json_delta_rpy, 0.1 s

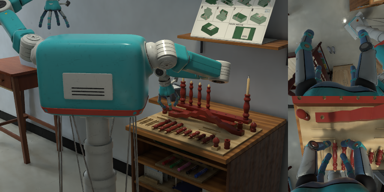R 377 -289 112, 24 -17 -95, -96 -19 -21, 38, tips 0 -26 123, 25 0 123, 0 26 123, -26 0 123. L 439 312 505, 0 0 -100, 0 -100 0, 126, tips 0 73 123, 73 0 123, 0 -73 123, -73 0 123. Base. Camera -1501 -368 746, 95 11 -30, 11 -99 -1

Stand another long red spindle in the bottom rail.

{"right": {"position": {"x": -1.5, "y": 2.7, "z": -8.4}, "rotation": {"roll": 2.2, "pitch": 3.0, "yaw": 0.1}}}
